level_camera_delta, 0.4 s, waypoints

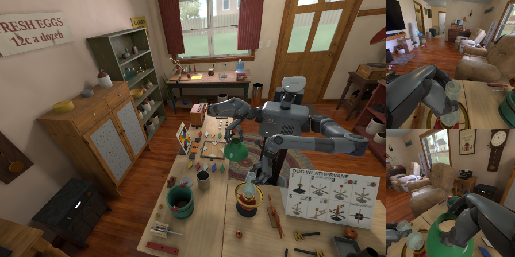R 188 662 739, 12 75 -65, -98 -1 -19, 50, tips 17 12 124, 26 79 125, 6 78 125, -14 43 57. L 242 761 542, -66 75 -6, -9 -1 100, 31, tips 17 -22 123, 26 -70 125, 6 -70 124, -13 -42 57. Base. Camera 1074, -6 59 80, 99 11 0

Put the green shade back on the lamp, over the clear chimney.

R500499500500500500485t503525496i499487498m500488497r500500500 L503524502500500500485t505470491i499515496m500515495r500499499
